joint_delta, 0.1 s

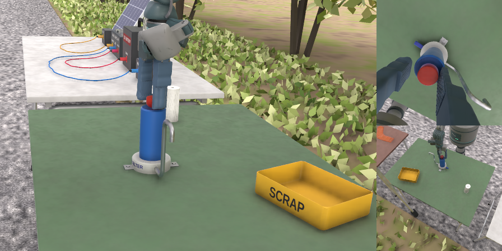R joints -12 38 106 0 36 162, 556 109 957, 0 0 -100, 48 -88 0, 47. Torso joints 264. Camera 477 -971 1250, 13 94 -30, 99 -12 6

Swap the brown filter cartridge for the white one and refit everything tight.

R498501497499507554474
